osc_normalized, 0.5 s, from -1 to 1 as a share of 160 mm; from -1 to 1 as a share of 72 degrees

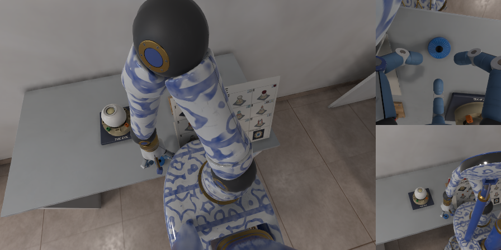R 227 205 52, 0 -1 -100, 40 92 -1, 52, tips 0 -34 135, 30 17 135, -30 17 135. Base. Head -15 64. Camera 0 135 762, 42 -11 -90, -26 -97 0

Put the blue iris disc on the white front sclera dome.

[-0.004, 0.002, -0.080, 0.000, 0.000, 0.000, 0.26, 0.000, 0.000, 0.000, 0.000, 0.000, 0.000, 0.000, 0.000, 0.000, 0.000, 0.000, 0.000, 0.000, 0.000]
